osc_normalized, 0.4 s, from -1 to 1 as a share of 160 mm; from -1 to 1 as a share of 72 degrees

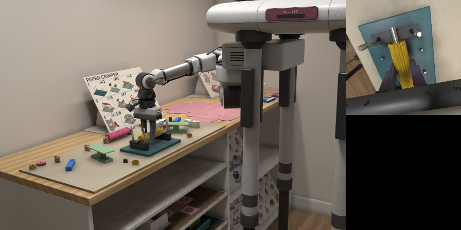R 622 16 921, 0 1 -100, 100 -1 0, 28. Base. Camera -369 1233 1381, 56 -79 -23, -82 -57 -4

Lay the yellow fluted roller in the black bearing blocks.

[-0.004, 0.003, -0.048, 0.000, 0.000, 0.000, 0.20, 0.000, 0.000, 0.000]
